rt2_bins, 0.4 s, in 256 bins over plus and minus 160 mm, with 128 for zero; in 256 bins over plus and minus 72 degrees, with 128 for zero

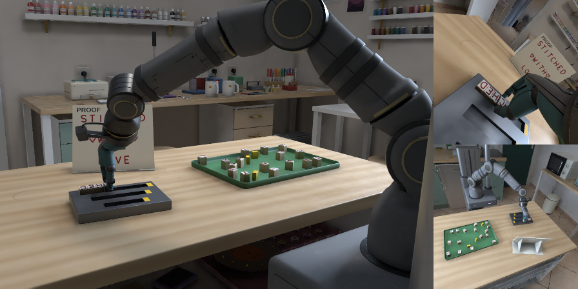R 546 297 34, 0 4 -100, 99 -14 -1, 9, tips 13 24 104, 13 54 106, 6 37 53. Base. Camera -261 568 307, 81 -54 -22, -55 -83 1

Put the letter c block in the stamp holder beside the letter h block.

0 127 127 147 128 128 131 205 128 124 128 128 132 128 128 128 128 128 128 128
